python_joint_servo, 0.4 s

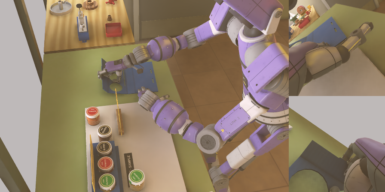R joints 38 40 -23 94 12 -39 36, 594 -289 23, 38 -1 -92, 92 -2 38, 28, tips 16 19 106, 16 80 109, 7 44 74, -10 40 66. L joints 54 6 -50 82 58 -66 -48, 420 -126 -21, 2 -12 -99, 2 99 -12, 72, tips 109 -60 58, 27 -140 101, 4 -153 101, -15 -141 103. Torso joints 457. Base. Camera 584 834 1069, -11 -69 -72, -99 15 1
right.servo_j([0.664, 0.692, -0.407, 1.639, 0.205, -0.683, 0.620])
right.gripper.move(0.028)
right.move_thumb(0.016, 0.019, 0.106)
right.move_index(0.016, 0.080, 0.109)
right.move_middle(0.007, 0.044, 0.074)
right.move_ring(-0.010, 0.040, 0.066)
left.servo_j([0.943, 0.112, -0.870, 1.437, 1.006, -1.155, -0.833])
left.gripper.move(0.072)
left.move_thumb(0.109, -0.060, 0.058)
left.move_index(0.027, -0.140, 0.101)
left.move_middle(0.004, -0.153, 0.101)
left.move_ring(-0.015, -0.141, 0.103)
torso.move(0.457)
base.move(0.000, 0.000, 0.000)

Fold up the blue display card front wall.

right.servo_j([0.600, 0.655, -0.359, 1.625, 0.108, -0.576, 0.654])
right.gripper.move(0.024)
right.move_thumb(0.017, 0.022, 0.106)
right.move_index(0.016, 0.079, 0.108)
right.move_middle(0.006, 0.044, 0.074)
left.servo_j([0.969, 0.089, -0.900, 1.384, 0.953, -1.193, -0.787])
left.gripper.move(0.057)
left.move_index(0.023, -0.127, 0.113)
left.move_middle(0.005, -0.148, 0.108)
left.move_ring(-0.016, -0.127, 0.114)
torso.move(0.456)
